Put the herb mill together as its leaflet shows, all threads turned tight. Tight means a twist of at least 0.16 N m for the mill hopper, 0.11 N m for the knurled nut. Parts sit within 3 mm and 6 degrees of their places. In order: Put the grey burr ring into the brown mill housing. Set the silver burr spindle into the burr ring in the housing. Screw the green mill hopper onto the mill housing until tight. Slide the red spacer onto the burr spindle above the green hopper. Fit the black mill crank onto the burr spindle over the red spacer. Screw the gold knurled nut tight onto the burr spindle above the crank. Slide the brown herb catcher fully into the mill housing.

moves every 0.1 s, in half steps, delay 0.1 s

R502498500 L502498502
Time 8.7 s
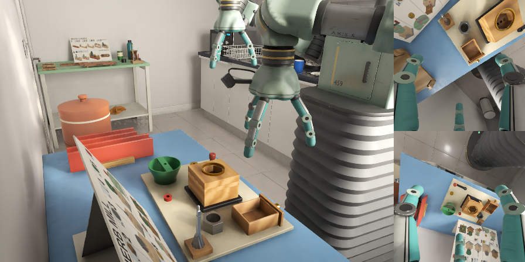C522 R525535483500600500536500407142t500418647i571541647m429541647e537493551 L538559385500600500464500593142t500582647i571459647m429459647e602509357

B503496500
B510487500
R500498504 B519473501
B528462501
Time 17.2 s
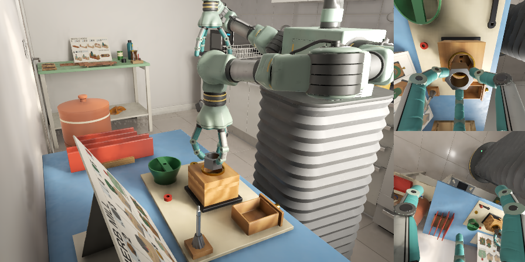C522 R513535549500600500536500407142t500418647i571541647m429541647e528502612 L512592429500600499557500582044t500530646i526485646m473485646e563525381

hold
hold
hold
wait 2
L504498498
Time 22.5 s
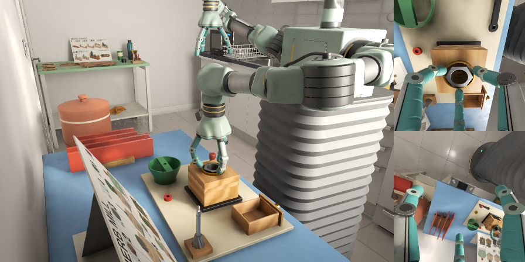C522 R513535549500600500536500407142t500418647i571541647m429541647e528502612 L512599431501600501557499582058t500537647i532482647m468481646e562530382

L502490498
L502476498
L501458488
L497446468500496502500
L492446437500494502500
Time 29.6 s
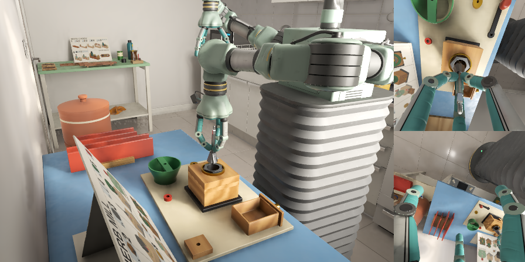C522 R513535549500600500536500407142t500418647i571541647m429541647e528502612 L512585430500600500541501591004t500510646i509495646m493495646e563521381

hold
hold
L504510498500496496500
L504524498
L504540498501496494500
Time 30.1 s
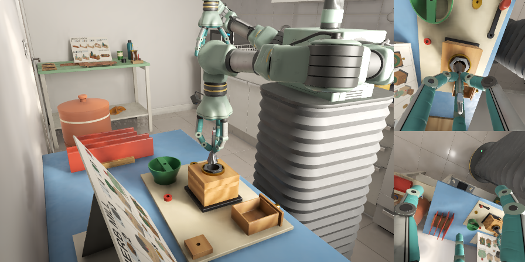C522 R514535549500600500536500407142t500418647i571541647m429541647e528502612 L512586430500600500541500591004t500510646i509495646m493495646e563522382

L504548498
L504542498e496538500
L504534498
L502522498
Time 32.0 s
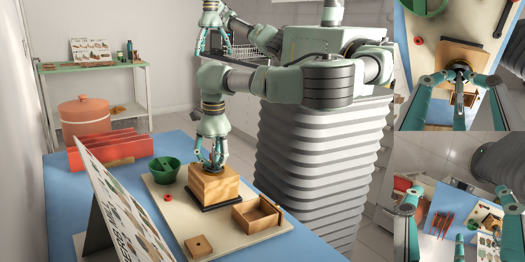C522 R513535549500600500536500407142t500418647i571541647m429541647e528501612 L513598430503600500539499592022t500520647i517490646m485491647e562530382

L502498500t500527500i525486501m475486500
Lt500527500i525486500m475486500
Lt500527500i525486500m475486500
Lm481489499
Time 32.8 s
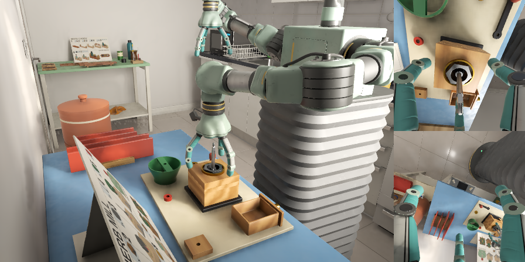C522 R514535549500600500536500407142t500418647i571541647m429541647e528501612 L513598430503600500539499592119t500568646i559467647m441466646e562530382

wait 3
L502494498
L502484498
L502468498
L504444498
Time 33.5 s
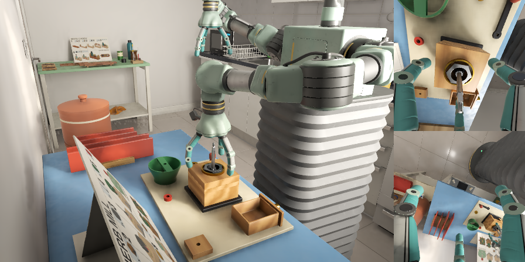C522 R513535549500600500536500407142t500418647i571541647m429541647e528501612 L513597430503600500539499592120t500568646i559466647m441466646e562530382

L502420500500498502500
L498392504500492502500
L487378509500482500500
L453402530500460500500
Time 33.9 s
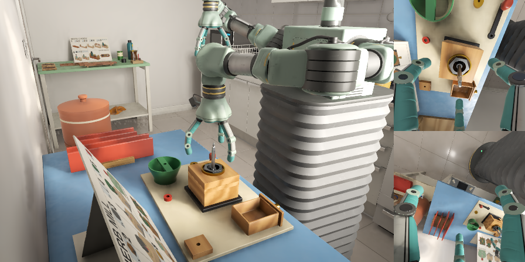C522 R514535549500600500536500407142t500418647i571541647m429541647e528501612 L512585430502600500538499593120t500568646i559466647m441466646e563523382

L417446553498438500500
L389500570498416500500
L377540575498404502500
L381568573498396502500
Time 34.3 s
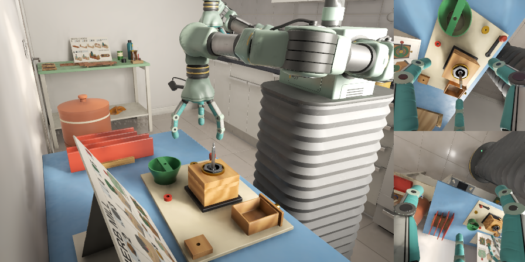C522 R514535549500600500536500407142t500418647i571541647m429541647e528501612 L500577438502600500505500600120t500568646i559466647m441466646e555517391

L387584568498396504500
Re498498498 L402592561500406504500e437586621
L419594551500420504500
L442584537500440504500
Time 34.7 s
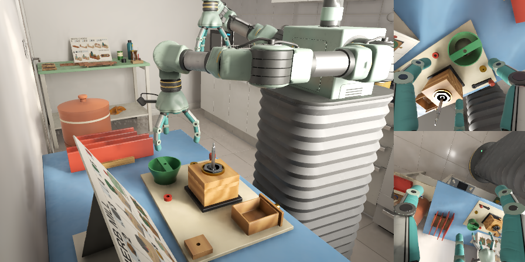C522 R513535549500600500536500407142t500418647i571541647m429541647e528501612 L481589449502600500453501588120t500568646i559466647m441466646e542526410

L466570521500458504500
L483544508
L496522502500490502500
hold
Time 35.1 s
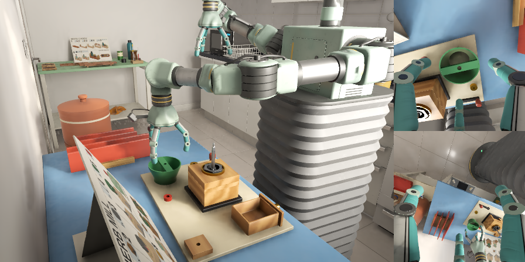C522 R513535549500600500536500407142t500418647i571541647m429541647e528501612 L475600453501600500434500575120t500568646i559466647m441466646e538536421

hold
hold
hold
L504512500500492502500
L504528498500486502500
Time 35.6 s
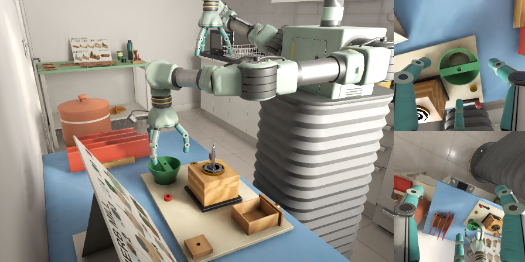C522 R514535549500600500536500407142t500418647i571541647m429541647e528501612 L475601453500600500433500575120t500568646i559466647m441466646e538537422

L504546498500484502500
L504554498500486500500
L504552498
L504546498
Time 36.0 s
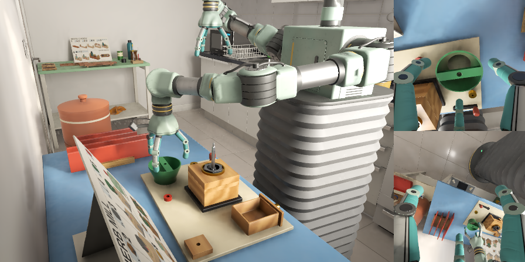C522 R514535549500600500536500407142t500418647i571541647m429541647e528501612 L475608453500600500428500569120t500568646i559466647m441466646e539541422

L504530498
hold
hold
hold
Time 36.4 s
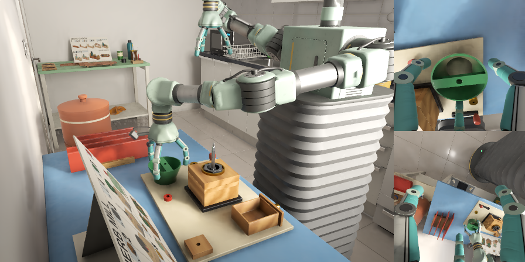C522 R513535549500600500536500407142t500418647i571541647m429541647e528501612 L475613453500600500427500568120t500568646i559466647m441466646e539545424

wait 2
Lt500492500i497501499m504502500
Lt500484500i491505499m511506500
Li490505499m511506500
Lt500493500i490506500m510506500
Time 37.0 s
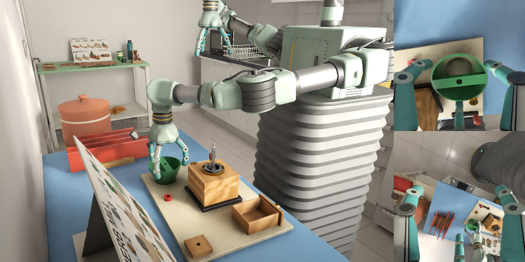C522 R513535549500600500536500407142t500418647i571541647m429541647e528501612 L475613453500600500427500568104t500558646i553469646m447469646e539545424

Lt500506501i498501501m502502501
Lt500497501i487507501m513508500
Lt500485500i477514498m524514498
Lt500480499i471516496m529516496
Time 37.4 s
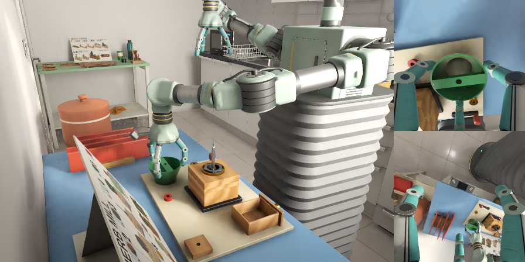C522 R514535549500600500536500407142t500418647i571541647m429541647e528501612 L475613453500600500427500568098t500558647i549472647m451473647e539545424

L504494500
L504480500500496500500
L504460498500488500500
L506432497500462502500
L511408495500434502500
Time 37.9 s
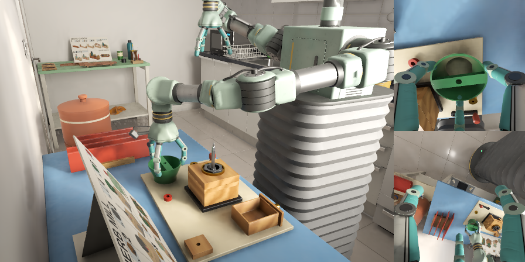C522 R513535549500600500536500407142t500418647i571541647m429541647e528501612 L475611453500600500426500567096t500557647i549472647m452473647e539544423

L517392492500402500500
L523384488500380500500e504452474
L530386485500366500500
L536394481500360500500
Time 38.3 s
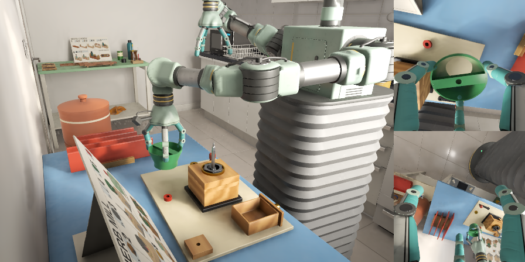C522 R513535549500600500536500407142t500418647i571541647m429541647e528501612 L476597452500600500404500529096t500557647i549472647m452473647e539536419

L542402476500358500500
L549410472502358500500
L555416469502358500500
L559422465502358500500
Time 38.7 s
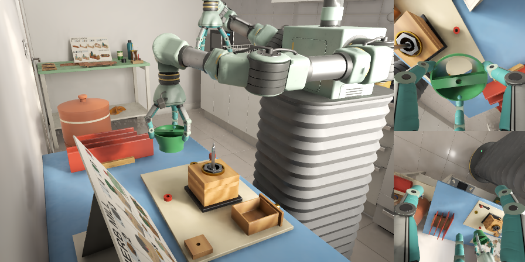C522 R513535549500600500536500407142t500418647i571541647m429541647e528501612 L482581449499600500411499455096t500557647i549472647m452473647e542530412

L566428462500358500500e531474443
L572434460500358500500e533474443
L578442455500358498500e540472437
L587454452502358498500e546478432
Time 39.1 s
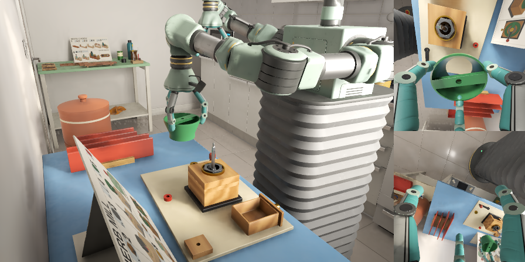C522 R513535549500600500536500407142t500418647i571541647m429541647e528501612 L491570443499600500467499405096t500557647i549472647m452473647e547526402

L595466444502360498500e557486423
L602484441500364500500e566498418
L587524448500386500500e559530429
L564556462500414500500
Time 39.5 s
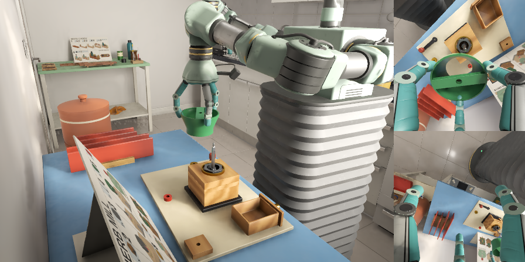C522 R513535549500600500536500407142t500418647i571541647m429541647e528501612 L505564435499600500542500409096t500557647i549472647m452473647e555524390

L536572479500450498500
L517566492
L506544499
hold
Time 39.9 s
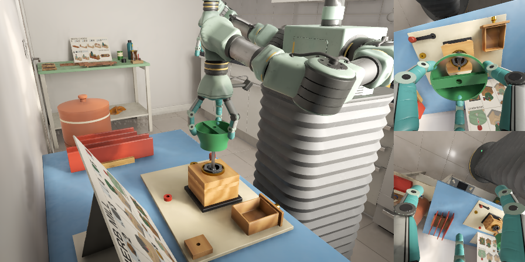C522 R514535548500600500536500407142t500418647i571541647m429541647e528501613 L513574430500600500572500431096t500557647i549472647m452473647e561532383

hold
hold
hold
hold
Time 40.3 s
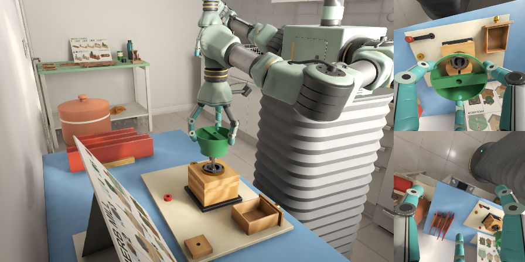C522 R513535549500600500536500407142t500418647i571541647m429541647e528501613 L513577431500600499573500431096t500557647i549472647m452473647e561535383

L502508498
L502518498m528513496
L502528496
L502530496
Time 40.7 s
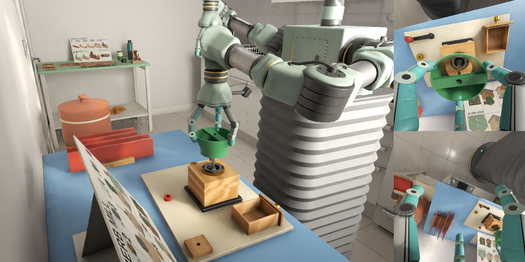C522 R513535549500600500536500407142t500418647i571541647m429541647e528501613 L513578431500600500573499431096t500557647i549472647m452473647e561536383

L502532496
L504534498502500500500
L502532500
L502530500
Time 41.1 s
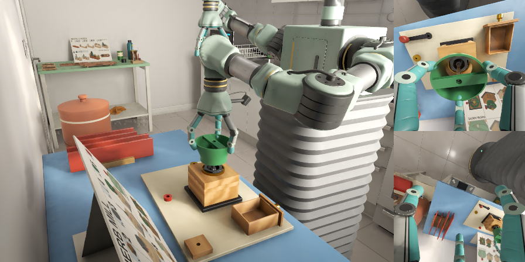C522 R514535549500600500536500407142t500418647i571541647m429541647e528501613 L513584430500600500573500431096t500557647i549472647m452473647e562539383

L502520500
L502512498
hold
L504500496
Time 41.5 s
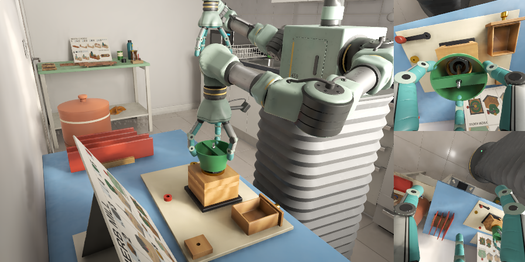C522 R513535549500600500536500407142t500418647i571541647m429541647e528501613 L512588430500600500573500431096t500557647i549472647m452473647e563543383

L506498499
L506498501
L504498502m527515496
L502498502
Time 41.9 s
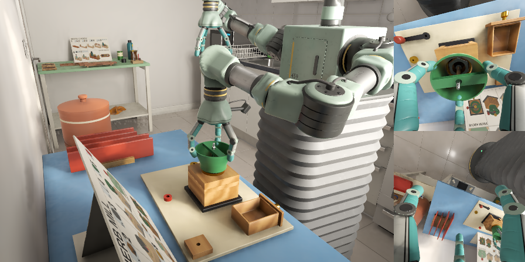C522 R514535549500600500536500407142t500418647i571541647m429541647e528501613 L513589430500600500573500431096t500557647i549472647m452473647e563543383

L500498502
L500498500
L500498498
L502498496
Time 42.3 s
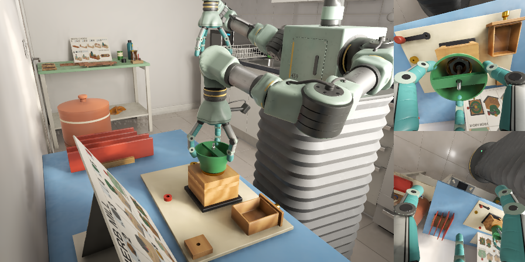C522 R513535549500600500536500407142t500418647i571541647m429541647e528501613 L512589430500600500573500431096t500557647i549472647m452473647e563543383

hold
L504498498
L504500498
L504502500
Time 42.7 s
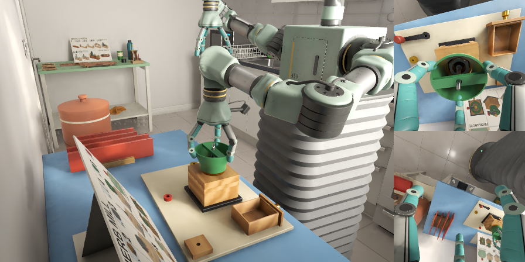C522 R514535549500600500536500407142t500418647i571541647m429541647e528501613 L512589430500600500573500431096t500557647i549472647m452473647e563543383

L504506500
L504506500
hold
hold
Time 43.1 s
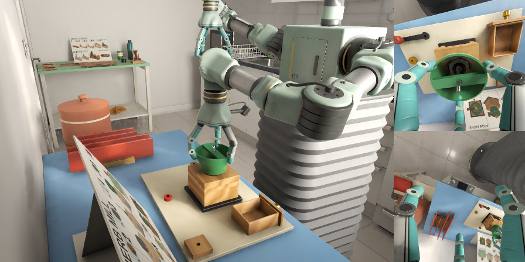C522 R514535549500600500536500407142t500418647i571541647m429541647e528501613 L513590430500600500573500431096t500557647i549472647m452473647e563544383

hold
L502500498500534500500
L502500498500572500500
L502500498500612500500
L500500498500638500500
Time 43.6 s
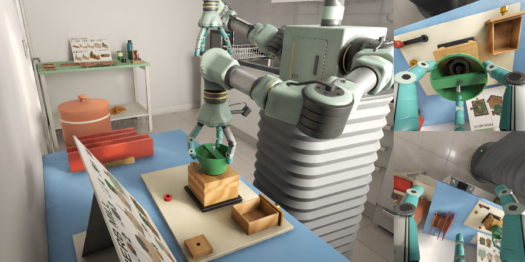C522 R514535549500600500536500407142t500418647i571541647m429541647e528501612 L513590430500600500563500422096t500557647i548472647m452473647e563543383

L500500498500652500500
L500500500500658502500
L500500500500660502500
L500500500500660502500
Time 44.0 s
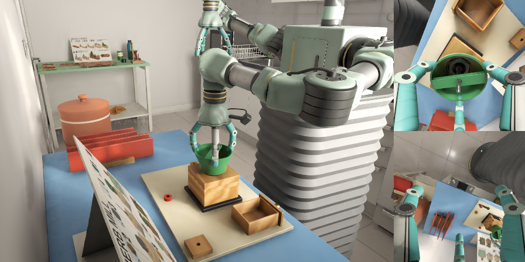C522 R514535549500600500536500407142t500418647i571541647m429541647e528501612 L512590430500600500491500400096t500557647i549472647m452473647e563537382

L500500500500660500500
L500500500500660500500e496472502
L500500500500660502500
L502500502500660502500
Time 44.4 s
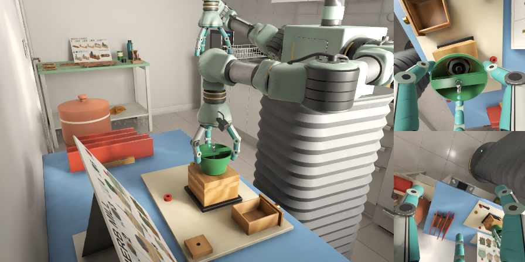C522 R514535549500600500536500407142t500418647i571541647m429541647e528501612 L512590430500600500418500443096t500556647i549472647m452473647e563530381

L502500502500660502500
L502500500500660502500
L502500500500660502500
L504500500500662502500
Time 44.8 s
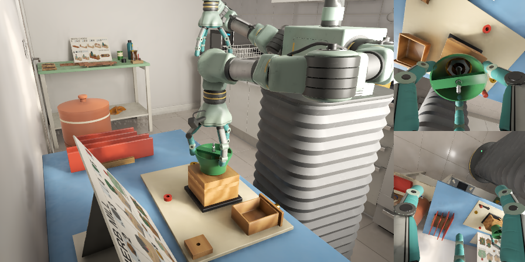C522 R514535549500600500536500407142t500418647i571541647m429541647e528501612 L512591431500600500403500525095t500556647i548472647m452473647e563525382

L504500500500662502500
L504500500500662502500
L504500500500660502500i473517495m528514495
L504500500500660502500
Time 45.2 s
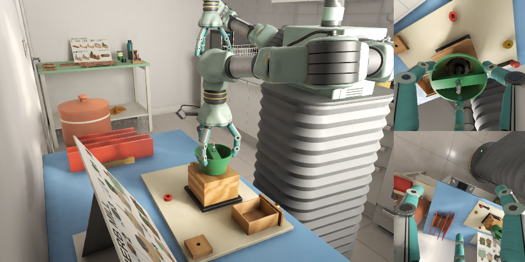C522 R514535549500600500536500407142t500418647i571541647m429541647e528501612 L512591431500600500457500590095t500556647i548472647m452473647e563520382

L504500500500660500500
L504500498500660500500
L502500498500660500500
L502500498502658500500
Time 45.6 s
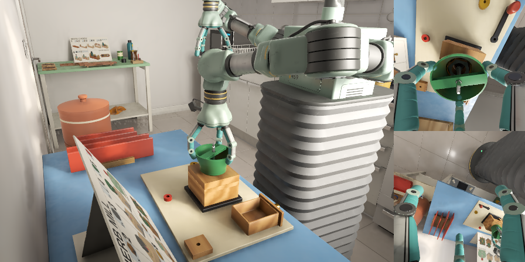C522 R514535549500600500536500407142t500418647i571541647m429541647e528501612 L513591431500600500541500591095t500556647i548472647m452473647e562515383

L502500498500646500500
L502500498500624500500
L502500498500584500500
hold
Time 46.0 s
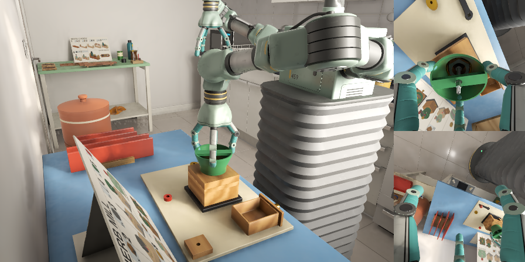C522 R514535549500600500536500407142t500418647i571541647m429541647e528501612 L513591430500600500594500533095t500557647i548472647m452473647e562512384

L502500500502518500500
hold
hold
hold
